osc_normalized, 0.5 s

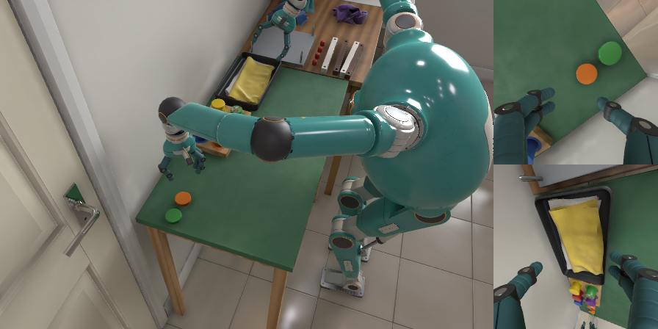R 533 -271 137, 40 32 -86, -92 14 -38, 100, tips 0 -59 146, 12 58 147, -12 57 147. L 593 354 93, -1 0 -100, 71 70 -1, 62, tips 0 40 145, 12 -39 147, -12 -39 146. Base. Camera 181 1010 1009, 21 -62 -76, -94 -33 1

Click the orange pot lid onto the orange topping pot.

[0.000, 0.000, 0.000, 0.000, 0.000, 0.000, -0.58, 0.000, 0.000, 0.000, 0.000, 0.000, 0.000, 0.000, 0.000, 0.000, -0.024, 0.194, -0.260, 0.000, 0.000, 0.000, 0.02, 0.000, 0.000, 0.000, 0.000, 0.000, 0.000, 0.000, 0.000, 0.000, 0.000, 0.000, 0.000]
